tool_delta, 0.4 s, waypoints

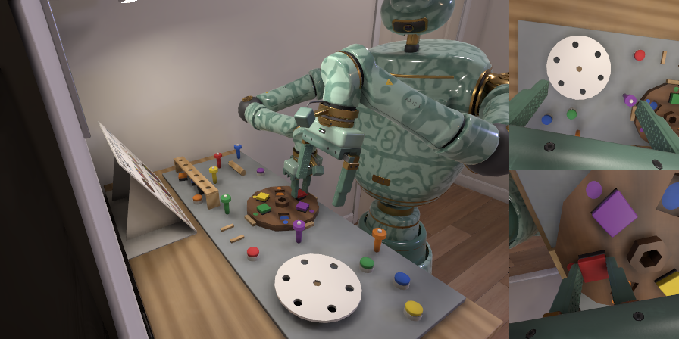R 116 497 827, -7 99 12, -85 0 -52, 31. L 109 295 514, -21 97 -9, -42 0 91, 110. Base. Camera 550, -2 45 89, 100 5 0

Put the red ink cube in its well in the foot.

R501500504500500500489 L500500500
